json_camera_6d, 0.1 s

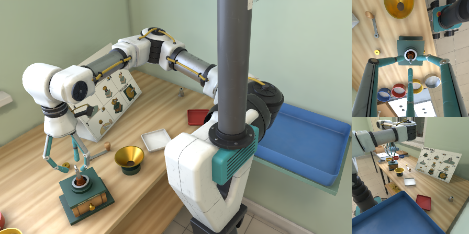R -304 145 805, 0 79 62, 10 61 -78, 40, tips 0 -26 200, 23 13 200, -23 13 200. Base. Camera 788, 0 -79 -61
{"arm": {"position": [-0.304, 0.145, 0.805], "rotation": [0.995, -0.061, 0.079, 0.100, 0.612, -0.784], "gripper": 0.040, "thumb": [0.000, -0.026, 0.200], "index": [0.023, 0.013, 0.200], "middle": [-0.023, 0.013, 0.200]}, "base": [0.000, 0.000, 0.000]}

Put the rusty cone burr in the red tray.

{"arm": {"position": [-0.304, 0.175, 0.828], "rotation": [0.995, -0.060, 0.080, 0.100, 0.613, -0.784], "gripper": 0.040, "thumb": [0.000, -0.027, 0.200], "index": [0.023, 0.013, 0.200], "middle": [-0.023, 0.014, 0.200]}, "base": [0.000, 0.000, 0.000]}
